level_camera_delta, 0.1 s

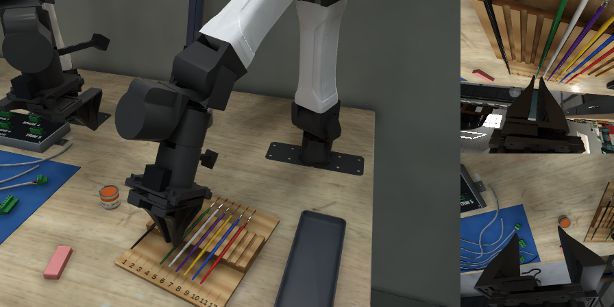R -269 349 612, 0 100 0, 95 0 -31, 75. L -80 440 423, -25 87 -43, 87 0 -49, 11. Camera 481, 0 56 83, 100 -1 0

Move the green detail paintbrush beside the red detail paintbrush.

R500500500500500500500 L499501500500500500500
